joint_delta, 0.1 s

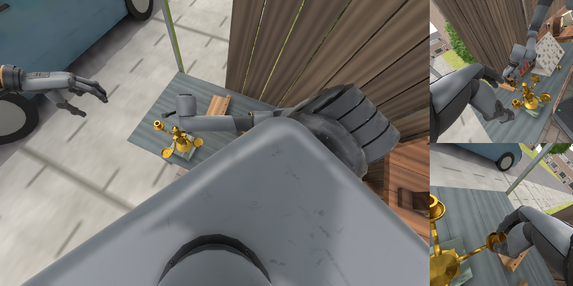R joints 13 35 -50 109 -2 -82 81, 502 -150 211, -4 2 -100, 92 -39 -4, 20, tips 17 28 124, 25 64 125, 6 65 125, -13 42 57. L joints 74 63 -69 85 140 -72 -59, 553 129 447, -26 -19 -95, 0 98 -20, 67, tips 17 -5 124, 27 -88 125, 6 -88 125, -13 -41 67. Torso joints 843. Base. Head -35 69. Camera 96 -32 832, 30 -21 -93, -58 -82 0

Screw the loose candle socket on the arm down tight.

R497525498513517541461499t501499500i500501501r500499501 L500500500501500500501501t500500500i500500500m500500500r500500500 B500500500
